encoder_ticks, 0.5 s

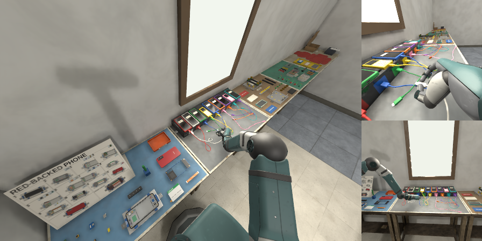R joints -41 62 94 -34 61, 555 481 48, 4 74 -68, 100 -6 0, 1, tips 17 35 106, 19 58 108, 6 46 63. Torso joints 698. Base. Head 52 50. Camera -13 234 825, 40 51 -77, 79 -62 0
1581,2753,3121,1665,2741,1,17,35,106,19,58,108,6,46,63,698,0,0,2048,2640,2617

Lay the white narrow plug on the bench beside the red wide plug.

1579,2751,3110,1678,2742,0,19,43,103,20,51,104,6,45,62,698,0,0,2048,2640,2617
